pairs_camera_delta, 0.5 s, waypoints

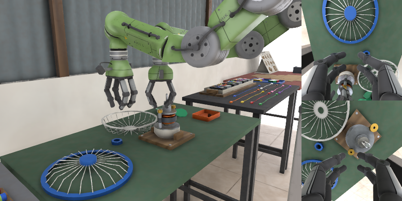R 38 12 890, 1 97 23, 100 -2 2, 27, tips 18 -22 146, 18 22 146, -18 22 146, -18 -22 147. L -102 11 793, 1 97 24, -75 -15 65, 28, tips 19 22 146, 18 -22 146, -18 -22 147, -18 22 147. Base. Camera 1143, -1 -97 -23

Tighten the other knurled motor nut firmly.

R: position x=+1 y=+25 z=+8 rotation rx=+0.0 ry=+0.0 rz=-0.1 grip=-9 thumb thumb_x=+0 thumb_y=+5 thumb_z=+0 index index_x=+0 index_y=-4 index_z=+0 middle middle_x=+0 middle_y=-4 middle_z=+0 ring ring_x=+0 ring_y=+5 ring_z=+0 | L: position x=+0 y=+0 z=+0 grip=-1 thumb thumb_x=+0 thumb_y=+1 thumb_z=+0 index index_x=+0 index_y=+0 index_z=+0 middle middle_x=+0 middle_y=+0 middle_z=+0 ring ring_x=+0 ring_y=+0 ring_z=+0 | base forward=+0 left=+0 turn_left=+0.0
